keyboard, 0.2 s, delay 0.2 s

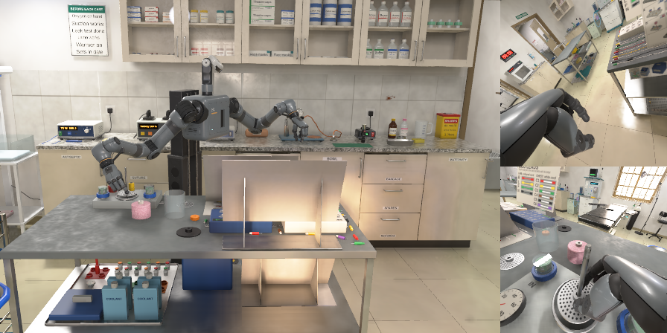R -576 583 1869, 42 89 17, 24 7 -97, 7, tips 18 30 124, 25 62 125, 6 45 66, -13 42 59. L 304 434 2477, 1 100 0, -72 1 70, 12, tips 17 -27 123, 25 -66 125, 6 -44 75, -13 -40 67. Base. Camera 656, 0 24 97, 100 -2 0

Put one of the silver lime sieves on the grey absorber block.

R> f3 x7
